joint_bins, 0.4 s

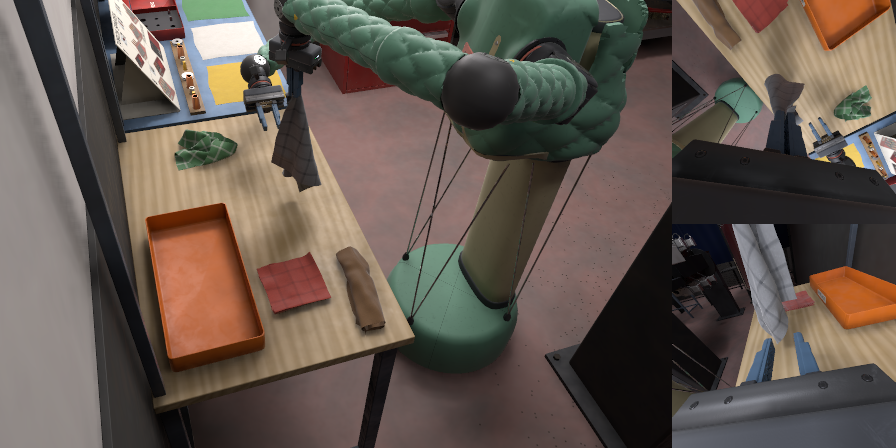R joints 41 57 -52 113 -50 47 -70, 675 -145 1012, 0 96 -27, 100 0 0, 28. L joints 121 34 -107 114 114 -81 -63, 659 43 1241, 0 0 -100, 68 -74 1, 3. Torso joints 733. Base. Camera 967 1176 2011, -25 -65 -72, -95 31 5

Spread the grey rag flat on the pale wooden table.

128 125 128 129 128 126 128 66 125 128 132 128 126 125 107 14 128 128 128 128
